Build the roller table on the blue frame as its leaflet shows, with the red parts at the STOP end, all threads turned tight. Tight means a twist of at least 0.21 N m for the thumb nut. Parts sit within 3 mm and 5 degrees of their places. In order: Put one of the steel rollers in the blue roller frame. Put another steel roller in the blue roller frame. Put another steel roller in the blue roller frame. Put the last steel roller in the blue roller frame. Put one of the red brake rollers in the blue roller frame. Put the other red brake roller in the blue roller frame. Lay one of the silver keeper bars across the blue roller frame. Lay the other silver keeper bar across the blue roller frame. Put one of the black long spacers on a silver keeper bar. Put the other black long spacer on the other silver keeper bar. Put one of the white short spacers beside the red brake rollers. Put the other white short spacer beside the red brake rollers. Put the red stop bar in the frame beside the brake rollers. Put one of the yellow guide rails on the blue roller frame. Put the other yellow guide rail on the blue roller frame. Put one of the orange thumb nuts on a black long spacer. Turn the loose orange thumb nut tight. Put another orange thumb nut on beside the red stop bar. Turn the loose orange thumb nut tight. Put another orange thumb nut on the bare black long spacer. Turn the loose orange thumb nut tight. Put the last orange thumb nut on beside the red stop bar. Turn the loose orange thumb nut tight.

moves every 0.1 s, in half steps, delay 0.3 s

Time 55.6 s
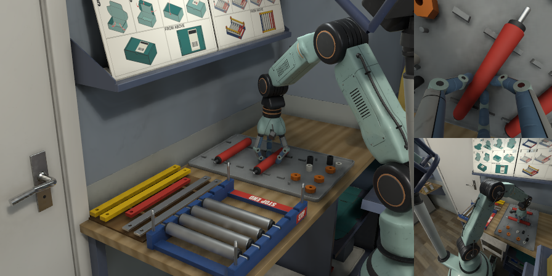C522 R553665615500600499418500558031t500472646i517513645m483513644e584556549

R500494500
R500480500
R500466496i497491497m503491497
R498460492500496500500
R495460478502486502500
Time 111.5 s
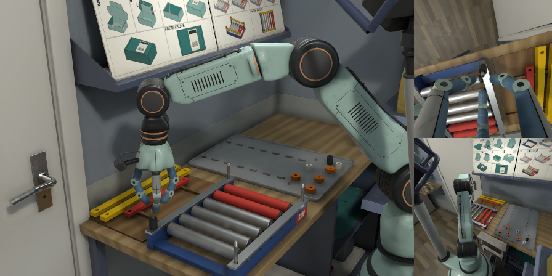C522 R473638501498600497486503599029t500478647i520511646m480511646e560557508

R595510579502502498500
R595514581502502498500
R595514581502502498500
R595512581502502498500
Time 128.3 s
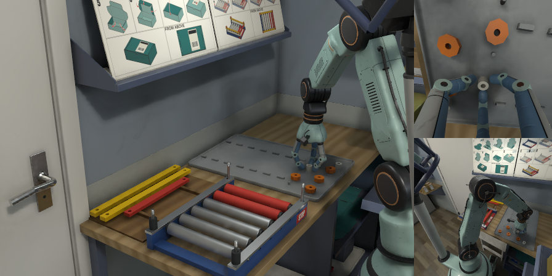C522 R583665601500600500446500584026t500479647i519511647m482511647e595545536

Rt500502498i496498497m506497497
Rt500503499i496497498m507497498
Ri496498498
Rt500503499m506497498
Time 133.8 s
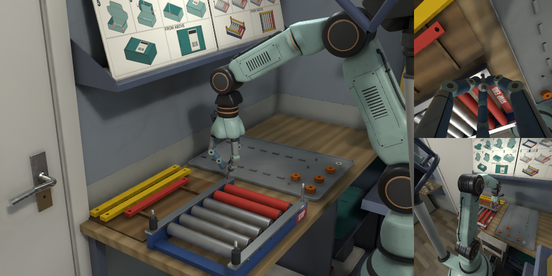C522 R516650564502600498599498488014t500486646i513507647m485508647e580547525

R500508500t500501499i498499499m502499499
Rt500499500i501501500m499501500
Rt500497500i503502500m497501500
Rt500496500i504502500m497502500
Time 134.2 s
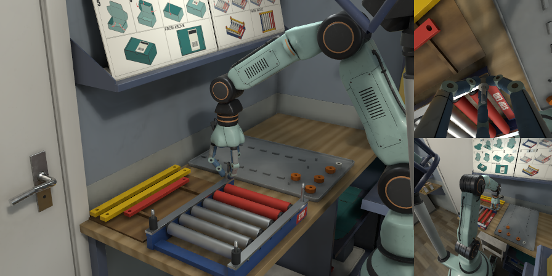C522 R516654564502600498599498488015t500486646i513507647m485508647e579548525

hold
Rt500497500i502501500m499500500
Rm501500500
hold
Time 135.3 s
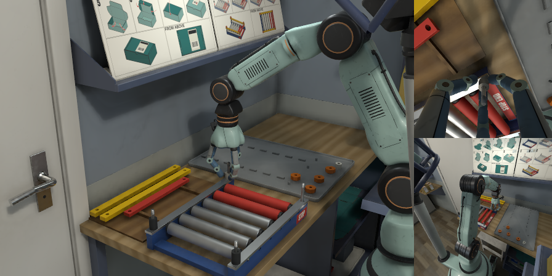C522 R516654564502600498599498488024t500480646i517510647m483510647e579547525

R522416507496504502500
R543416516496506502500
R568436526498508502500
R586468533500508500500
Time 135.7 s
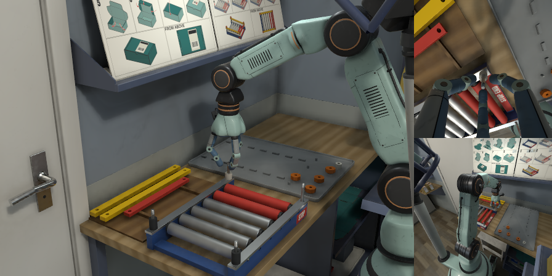C522 R516643564500600498599499487028t500478646i519511647m481511647e583545523

R599500540500506498500
R605524546500506498500
R607540548502506498500
R605546548502506498500
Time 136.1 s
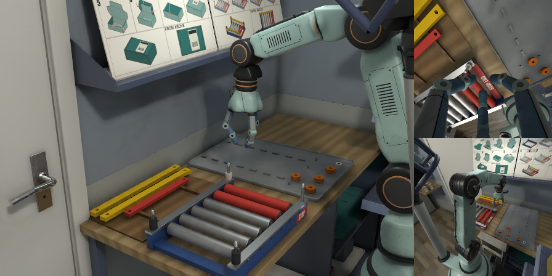C522 R530630569498600496598501482029t500477646i519511647m481511647e594541518

R607546548502506498500
R607542548504506498500
R609540548504508496500
R609540548502508496500
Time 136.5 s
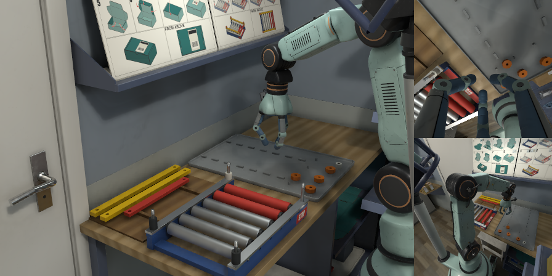C522 R555638581498600496597501477029t500477646i519511647m481511647e599539516

R607540550502506498500
R605540548504506498500
R601538544504506496500
R591536541502504496500
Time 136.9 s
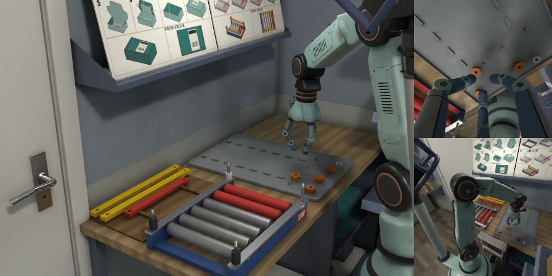C522 R579647591499600497596500471029t500477646i519511647m481511647e599540521

R572530534502504498500
R556526525502504498500
R537516516
R523510511
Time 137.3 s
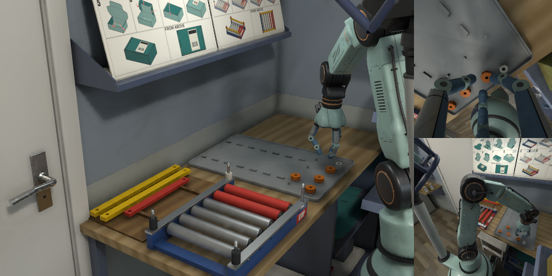C522 R597653600499600499595500468029t500477646i519511647m481511647e600541529

R510506505
hold
hold
R500498500500502500500
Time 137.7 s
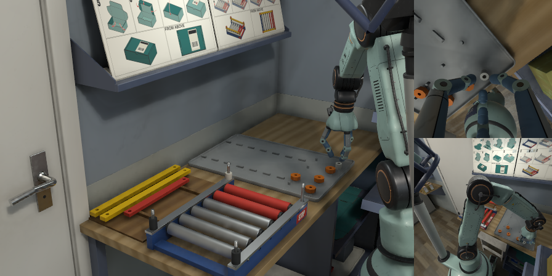C522 R606657604500600499594500466029t500477646i519511647m481511647e602543534

hold
R500500500
hold
hold
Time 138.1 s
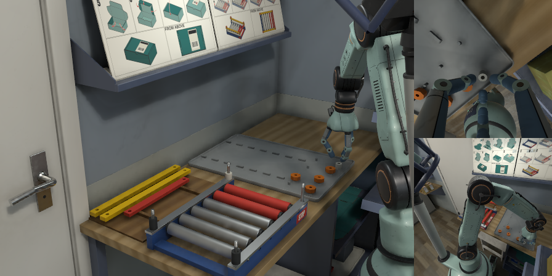C522 R607658604500600499594500465029t500477646i519511647m481511647e602543534

R500508500
R500518500
R500526500
R500532498
R500526500
R500516500
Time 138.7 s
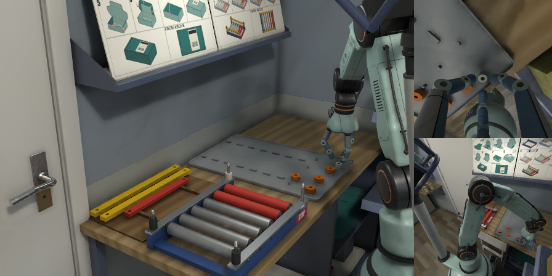C522 R607660604500600499594500465029t500477646i519511647m481511647e602544536

R500508500
hold
hold
Rt500510500i496497500m505497500
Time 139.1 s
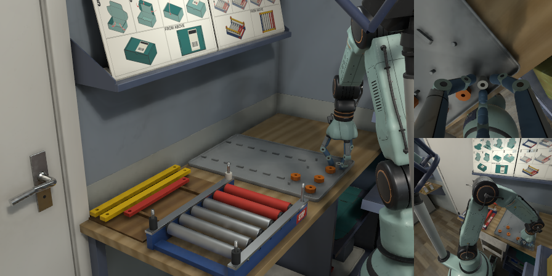C522 R607665604500600499594500465029t500477646i519511647m481511647e602545539

hold
Rt500505500i496497500
Rt500503500i495497500m505497500
Ri497499500
Rt500504499i495498498m505497498
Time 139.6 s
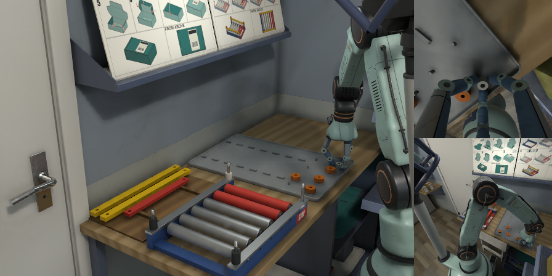C522 R607665604500600499594500465019t500485647i517509647m484509647e602545539

Rt500506497i493496495m507496495
Rm507496495
hold
Ri493497497m506497497
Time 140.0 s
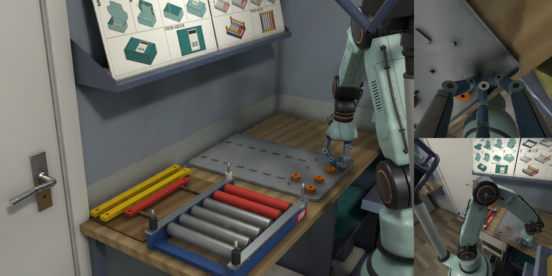C522 R607665604500600499594500465016t500486647i515508647m486508648e602545539

hold
hold
R500488500
R498476498
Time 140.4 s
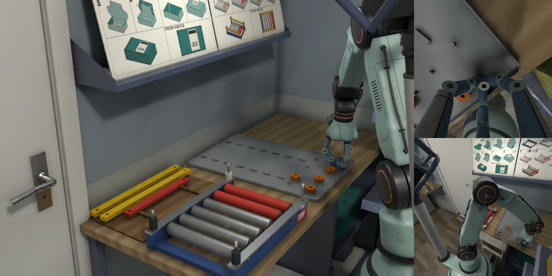C522 R607665604500600499594500465015t500487646i515508646m487508646e602545539

R491468488502498498500
R481464477502496496500
R463466454504494492500
R446472435503494490500
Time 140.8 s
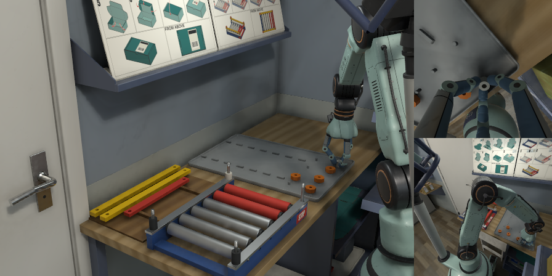C522 R607663604500600499594500465015t500487646i515508646m487508646e602544537

R431476418503494490500
R424478408501492490500
R422480402499492490500
R422478402498492492500
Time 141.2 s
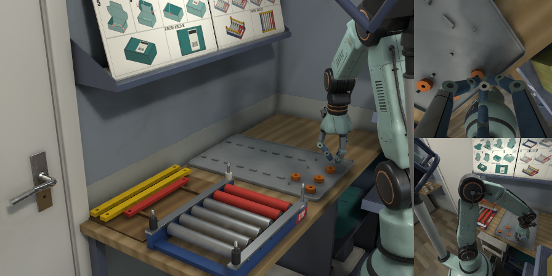C522 R597655592507600503595494469015t500487646i515508646m487508646e600539519

R428474400496492498500
R436470398492490502500
R446464391490490507500
R454460391491490511500
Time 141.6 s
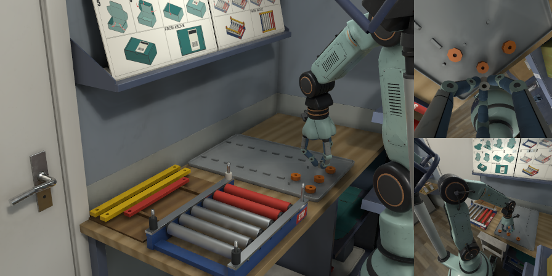C522 R581650571514599504596488475015t500487646i515508646m487508646e607537504

R462460396493490512500
R468464406495492512500
R473476421495494510500
R476488437496494508500
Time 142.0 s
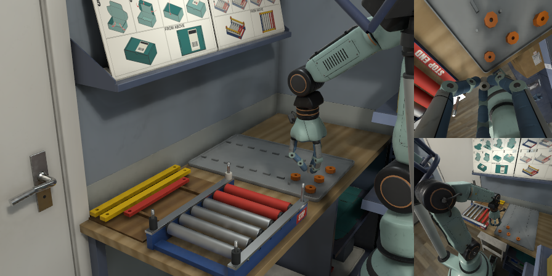C522 R570642548509600501598491484015t500487646i515508646m487508646e622536494

R482496459496496506500
R489502477496498504500
R493502488
hold
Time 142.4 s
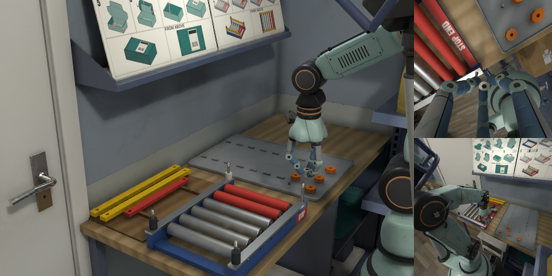C522 R565637532502600500599498489015t500487646i515508646m487508646e633537495

R500500500
R500500500500500502500
R500500500
hold
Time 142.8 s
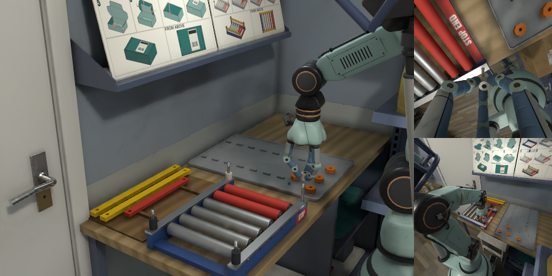C522 R563638530501600499599499489015t500487646i515508646m487508646e633537495

hold
R498504500502500500500
R498508498
R498508498504502500500
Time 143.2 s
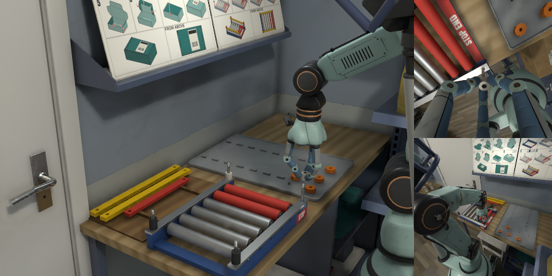C522 R563638530500600499599500489015t500487646i515508646m487508646e634538495

R498508498
R500508498
R500510500m505498498
R500510500
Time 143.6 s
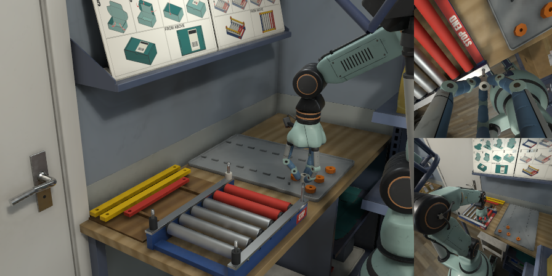C522 R563639530500600502599500488015t500487646i515508646m487508646e634537496

R500510500
hold
hold
hold
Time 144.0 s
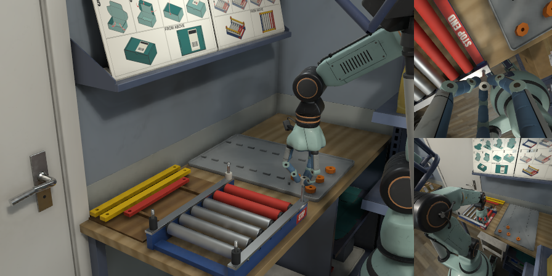C522 R563641529500600502599500488015t500487646i515508646m487508646e632537497

R500508500
R500520500
R500534500
R500542500
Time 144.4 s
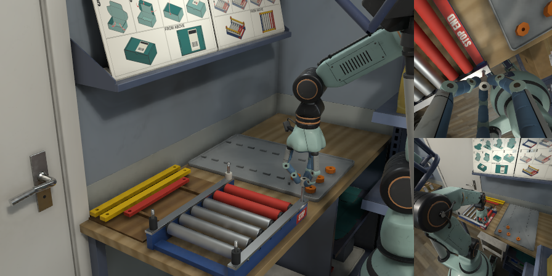C522 R563642529500600502599500488015t500487646i515508646m487508646e632537497

R500538500
R500530500
R502522500
R500514500t500504498i494498497m504498498
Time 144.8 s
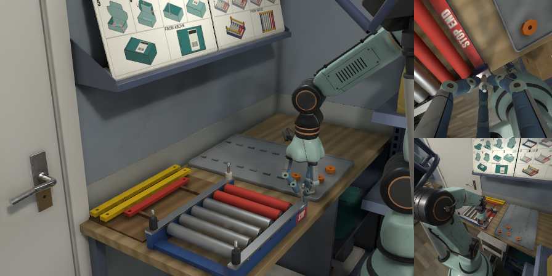C522 R563650529501600501599500488015t500487646i515508646m487508646e627536499

R500508500t500501499i498499499m501499499
Rt500499500i501500500m499501500
Rt500496500i503501500m497502500
hold
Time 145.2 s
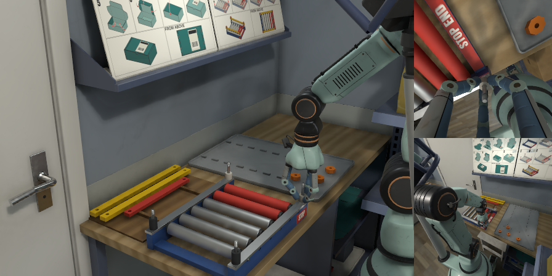C522 R563654530500600502599500488015t500487646i515509646m486509646e625536500

Ri502501500
Rt500497500i499500500
Ri499500500m499500500
Rt500497501
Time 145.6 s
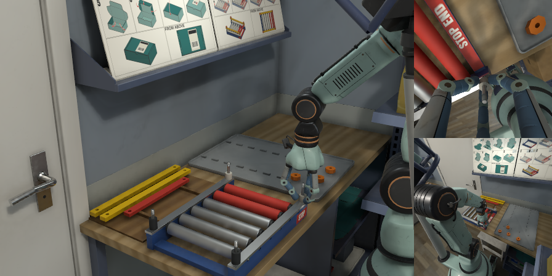C522 R563654529500600502599500488022t500482646i518510646m484510646e624536500

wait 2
R500488498
R500472500500498500500t500494500i506503500m494503500
R502452500502484498500t500492500i507504500m493504500
R500438500502468496500
R484440501502450494500
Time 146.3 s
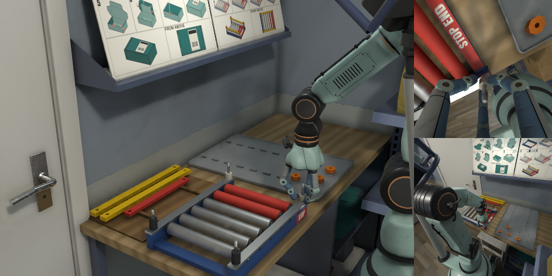C522 R563652529500600502599500488024t500480647i517510646m483510646e627536499

R460450502502434494500
R428470506502422494500
R402490510502418494500
R385508515504420496500
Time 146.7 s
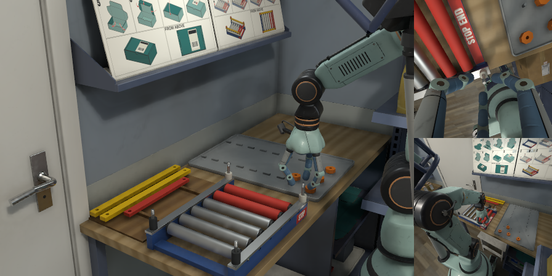C522 R562641529502600503599498511039t500472647i524513646m477514646e631537498

R381516521504424498500
R381522525502428498500
R381526527504430500500
R381526529504430502500
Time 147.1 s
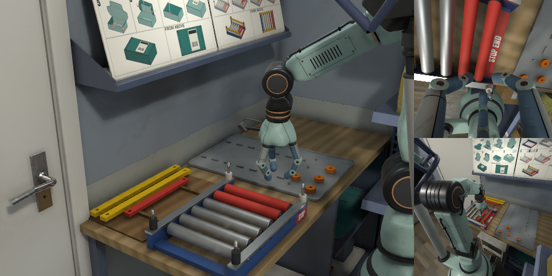C522 R539638532504600507571492570040t500472647i524514646m476514646e609537509

R381524529504428502500
R384526531506426502500
R384530531508424502500
R388534535508424502500
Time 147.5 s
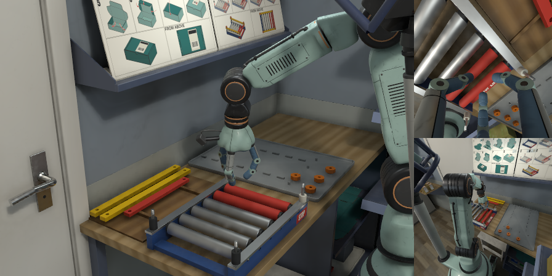C522 R514643538500599510525490596040t500472647i524514646m476514646e586542515

R390540537508424502500
R398540538506428502500
R412536537502434502500
R428528532500442498500
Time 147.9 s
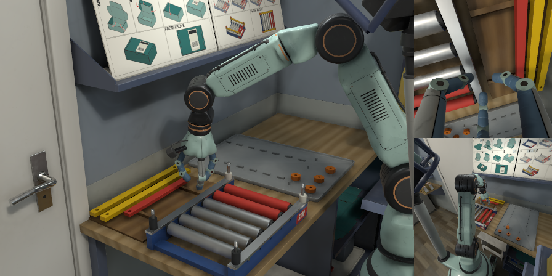C522 R488650544494599513468486594040t500472647i524514646m476514646e567553519

R444518527498452496500
R461510518498466496500
R479504511498480498500
R490500505
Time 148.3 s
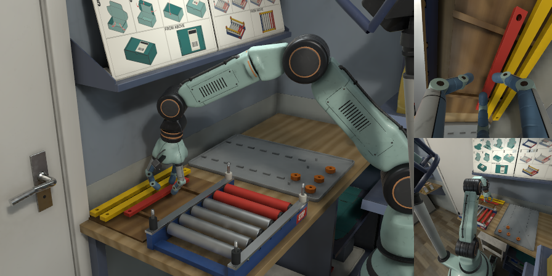C522 R472656550490599510432486572040t500472647i524514646m476514646e556562523

hold
hold
R500500500500500500500
hold
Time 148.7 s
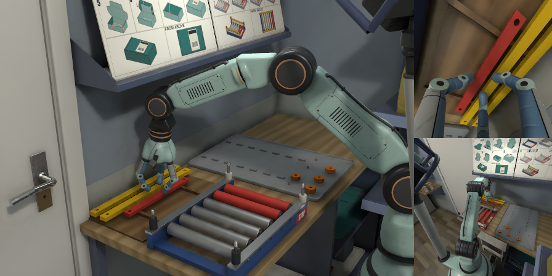C522 R466658553491599507420488559040t500472647i524514646m476514646e551568526

hold
R498506502496500494500
R498512504491500488500
R498516504491500486500
R498514502491500488500
R500508500
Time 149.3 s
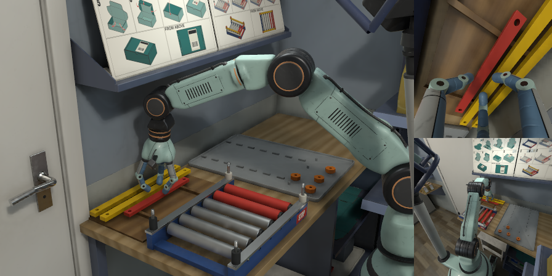C522 R466659553495600504420494559040t500472647i524514646m476514646e549571527

R500502500498500498500
R498500500
R496502502
R498504502
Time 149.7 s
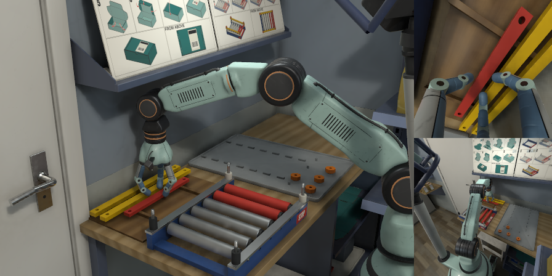C522 R466661553500600500420500559040t500472647i524514646m476514646e546576528

R500506500
R504506496
R506504494i500501501
R506500496
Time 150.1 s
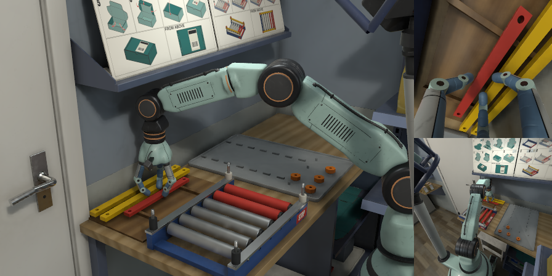C522 R465662554500600500420500560039t500472647i524513646m476514646e546576529

hold
R498500502
R494500504
hold
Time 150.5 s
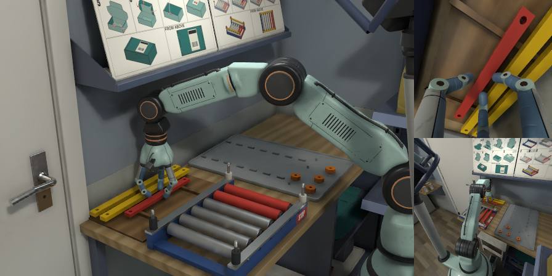C522 R466662553500600500420500559040t500472647i524514647m476514646e546575528

hold
R500506500
R500510500
R500512500
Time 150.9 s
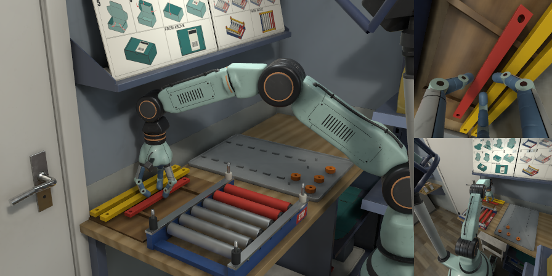C522 R466662553500600500420500559040t500472647i524514647m476514646e546576528

R500510500
R500506500
hold
Rt500505500i495497499m504497500
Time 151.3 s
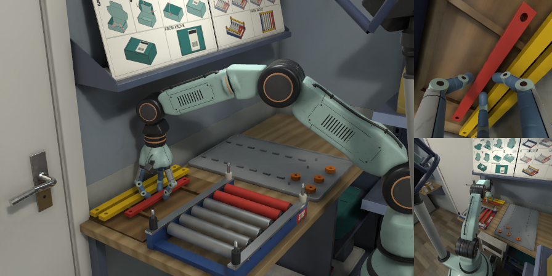C522 R466664553500600500420500559040t500472647i524514647m476514646e545577529

hold
Rt500505500i495497500
Rt500505500i496497500m504498500
Rt500500499i501500500m504497500
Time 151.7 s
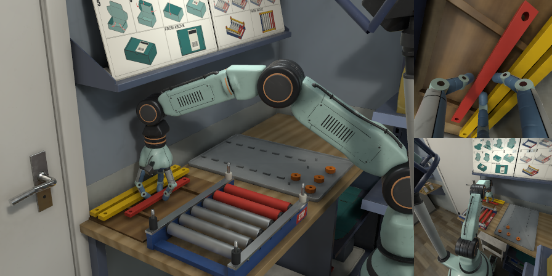C522 R466664553500600500420500559034t500475647i521513647m478513646e545577529

Rt500503499i498498499m502498499
Rt500506497i494496497m505496497
Ri493495497m506496497
Rt500507498
Rm504496498
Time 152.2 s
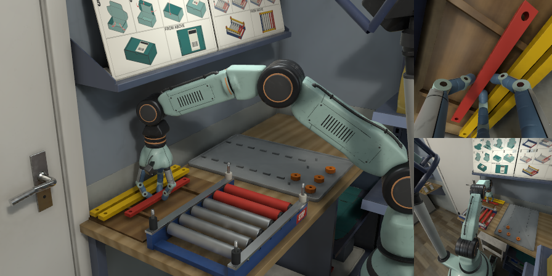C522 R466664553500600500420500559030t500476647i520512647m481512647e545577529

hold
Ri497496499m502496499
hold
R500498500
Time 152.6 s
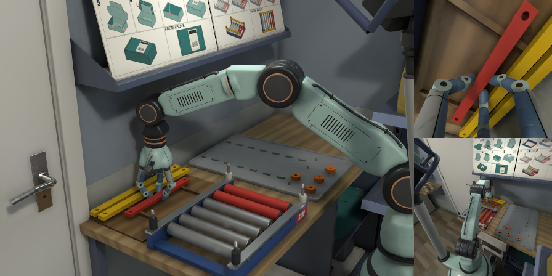C522 R466664553500600500420500559026t500477647i516511646m484511645e545577529

R500490500502500504500
R502480498506502508500
R508476494511506511500i498495498m501495498
R515478489513512513500
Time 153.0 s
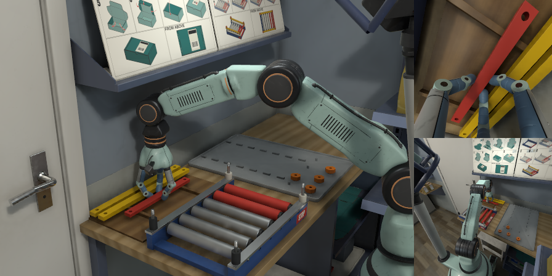C522 R466664553500600500420500559026t500477647i516511646m484511646e545577529

R527480482513524511500
R541480474513534509500i496497498m504497499
R556468469510544507500
R568454468506552506500
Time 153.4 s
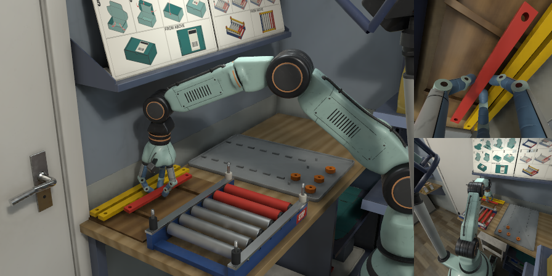C522 R467660552493599507423490563026t500477647i516511646m483511645e551569525

R579448477500556502500
R585450485494556500500
R592456493488556501500i498495498m502496498
R598462498486556501500
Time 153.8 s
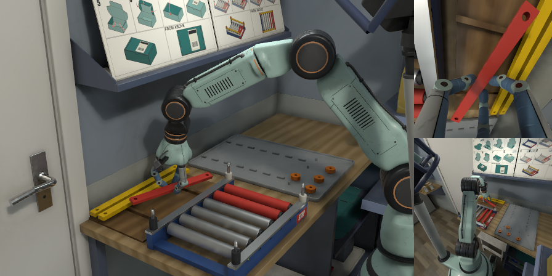C522 R479653547490598517447480583025t500477647i515511646m484511646e563556519

R602468504486556499500
R607474508486556499500i497496498
R609482510488556501500
R609484510488556501500
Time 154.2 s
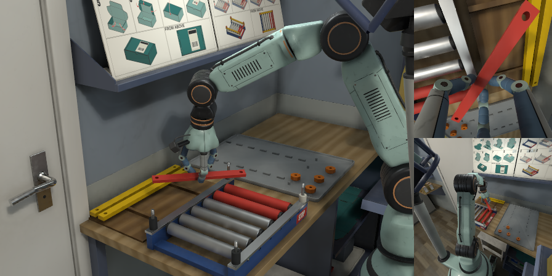C522 R501643545496599513491487599025t500477647i515511645m485511645e583544516

R599490508490552499500
R587496509492546496500
R571500508492538498500
R552504505494530498500
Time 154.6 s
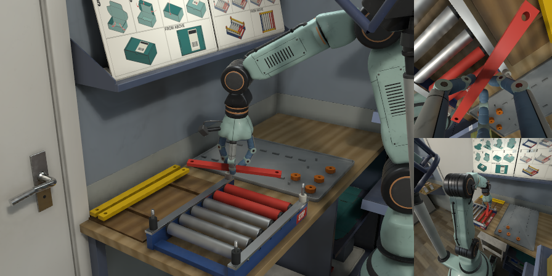C522 R525639546499600505532496595024t500477647i515511645m484511645e600538512

R534504504498520498500
R520504503498510498500
R510502501
R502500500500502500500
